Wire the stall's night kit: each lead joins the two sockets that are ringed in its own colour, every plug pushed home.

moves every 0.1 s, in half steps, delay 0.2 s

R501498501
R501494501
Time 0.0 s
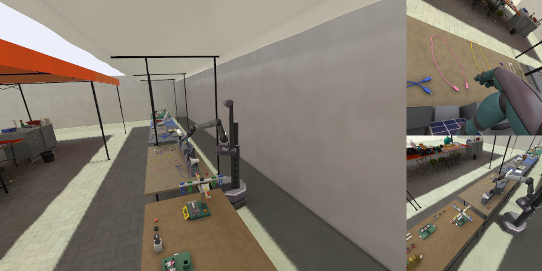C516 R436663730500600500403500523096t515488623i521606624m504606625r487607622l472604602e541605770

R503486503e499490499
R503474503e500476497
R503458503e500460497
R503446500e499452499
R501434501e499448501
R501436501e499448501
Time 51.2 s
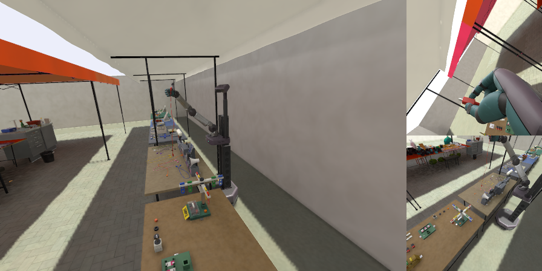C516 R421498675546482413411500454001t517535624i517557625m507545563r490543556l478542550e463570783

hold
hold
hold
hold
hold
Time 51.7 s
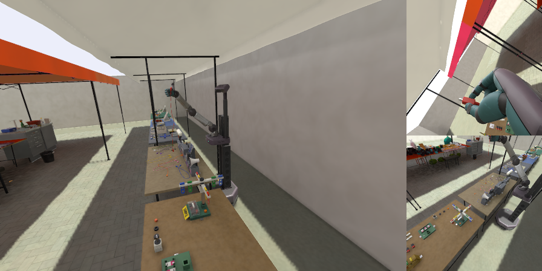C516 R421498675546482413411500454001t517535624i517557625m507545563r490543556l478542550e463570783

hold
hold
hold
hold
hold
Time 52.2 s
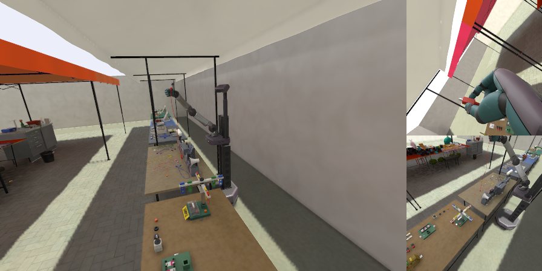C516 R421498675546482413411500454001t517535624i517557625m507545563r490543556l478542550e463570783

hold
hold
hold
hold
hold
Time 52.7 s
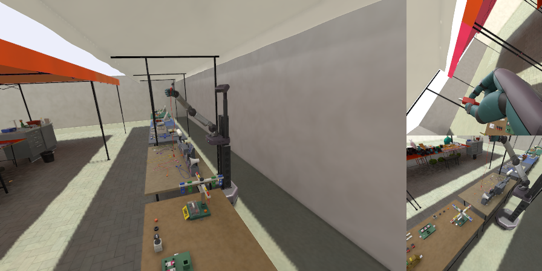C516 R421498675546482413411500454001t517535624i517557625m507545563r490543556l478542550e463570783

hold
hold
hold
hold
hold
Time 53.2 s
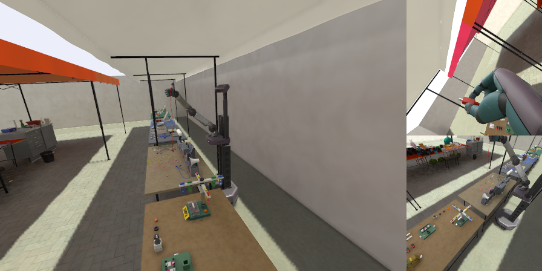C516 R421498675546482413411500454001t517535624i517557625m507545563r490543556l478542550e463570783

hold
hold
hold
Rt502513496
hold
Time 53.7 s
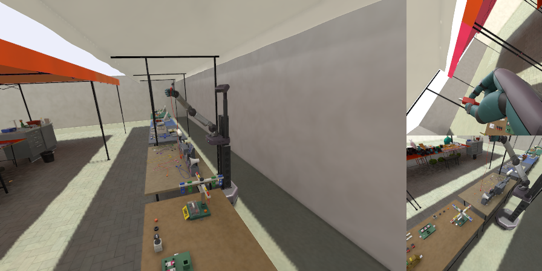C516 R421498675546482413411500454001t517535624i517557625m507545563r490543556l478542550e463570783

hold
hold
hold
hold
hold
